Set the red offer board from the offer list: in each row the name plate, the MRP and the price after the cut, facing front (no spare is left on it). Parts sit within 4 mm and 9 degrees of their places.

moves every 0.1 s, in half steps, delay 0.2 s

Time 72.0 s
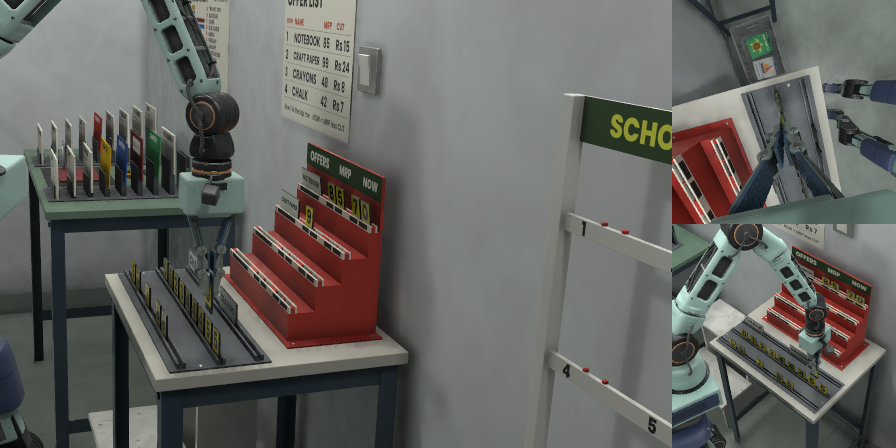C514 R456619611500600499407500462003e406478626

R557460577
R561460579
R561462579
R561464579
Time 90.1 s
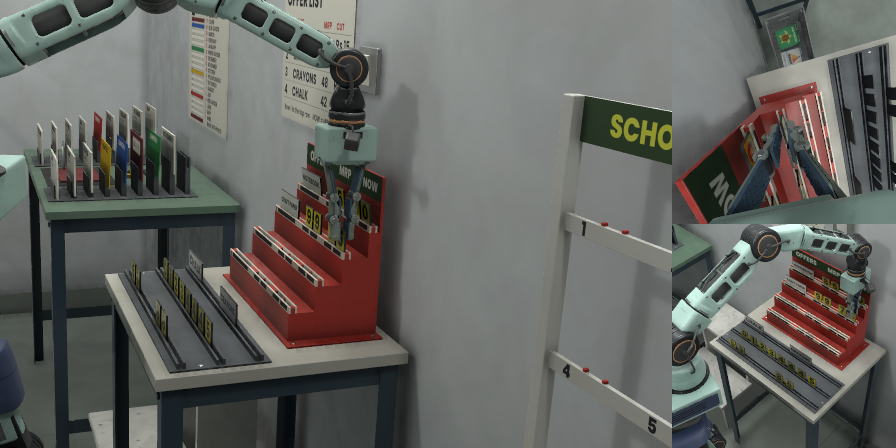C514 R507602636502600499407501462012e423502635

R497460501
R488456500
R470472504
R451492509500500500509
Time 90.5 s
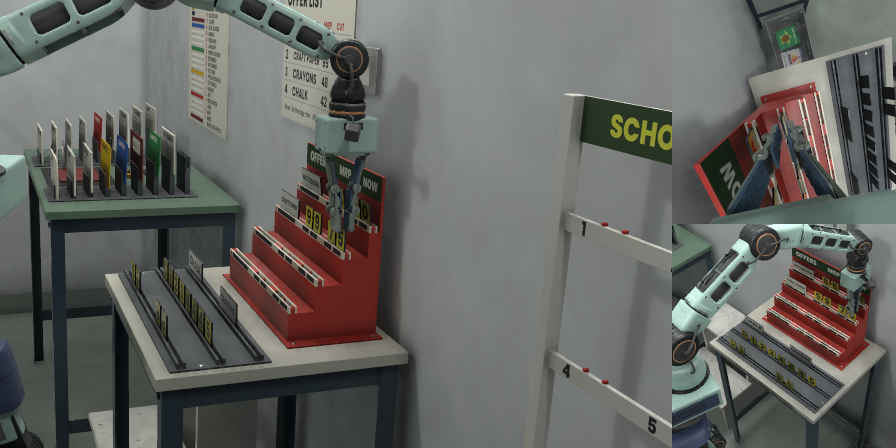C514 R506596636502600499407501462012e421498635

R431518511
R420536511e459456518
R414550513e464466518
R414558513499500502500e470474515
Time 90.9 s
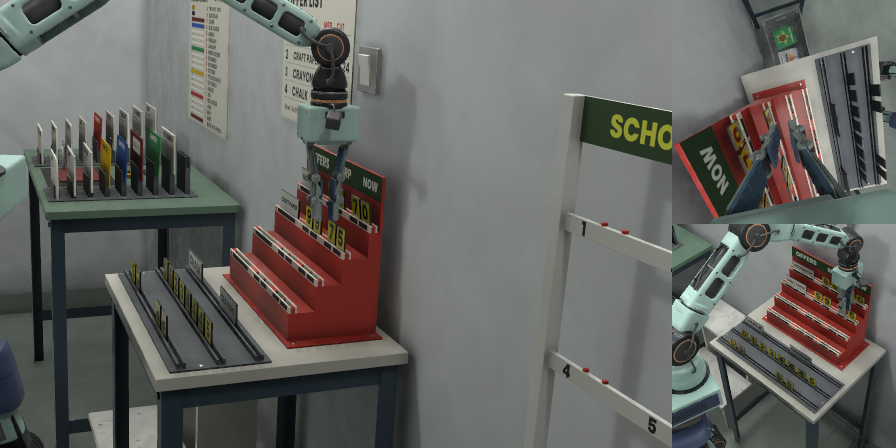C514 R494596638502600499407502462021e412488637

R414562513e479482513
R417564512501500503500e484488512
R421568512
R427570511
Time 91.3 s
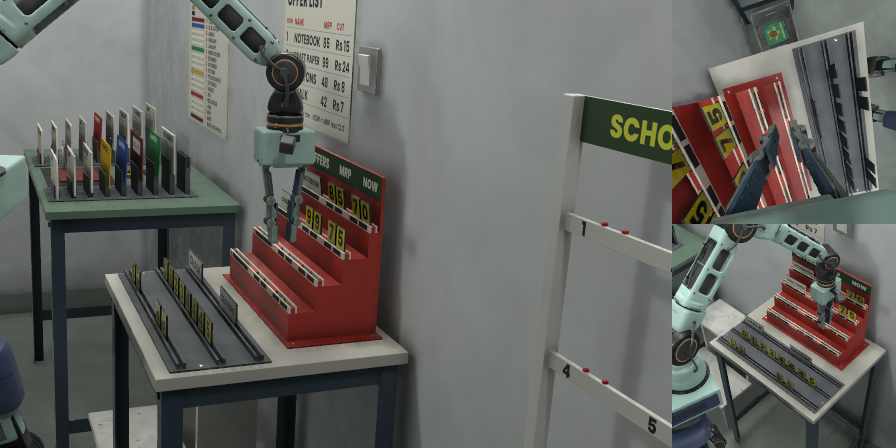C514 R476609640502600499407501462021e407483640

R435566509
R448560507
R467546504
R480532502
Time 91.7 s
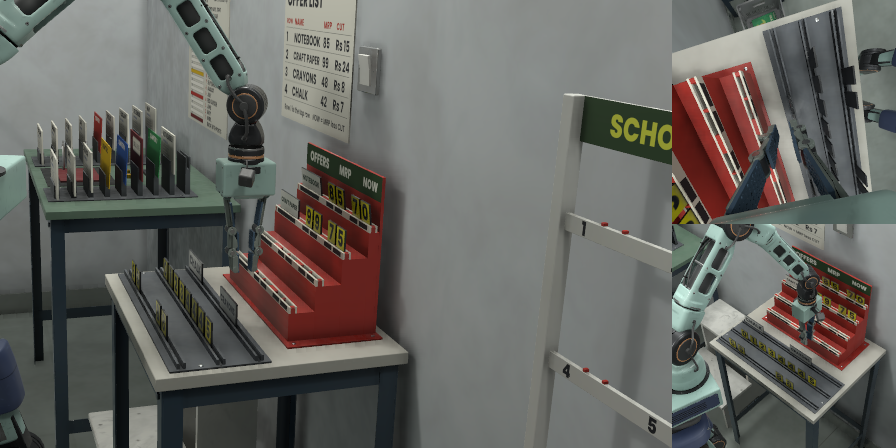C514 R461624642501600500407501462021e408484641

R492516502
R497508501
hold
hold
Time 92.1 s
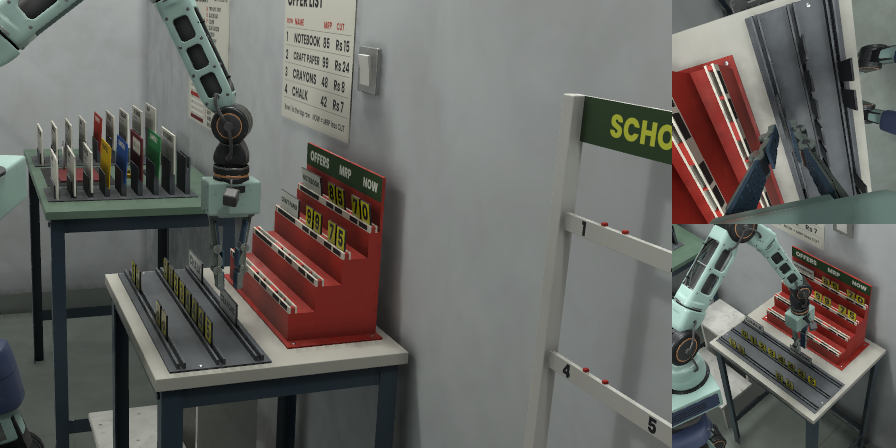C514 R457630642501600500407501462021e409486642

hold
R502508501
R502518501
R500530500
R500534500
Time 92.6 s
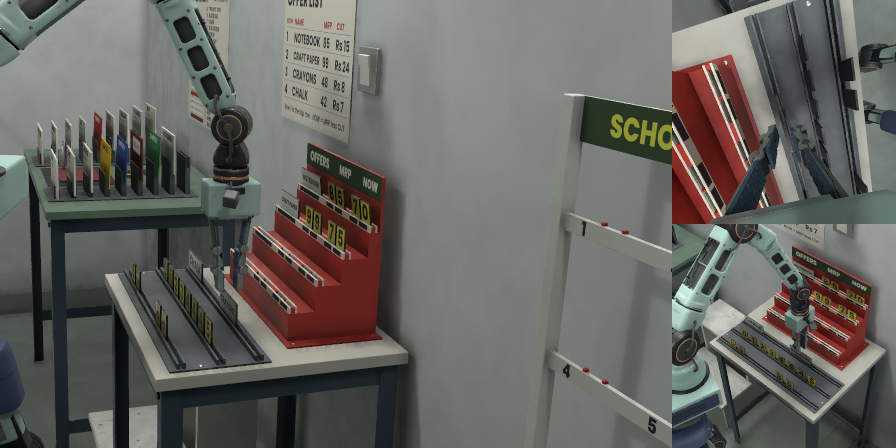C514 R457632642501600500407500462021e411488642

R502528501
R502516501
R500508500
hold
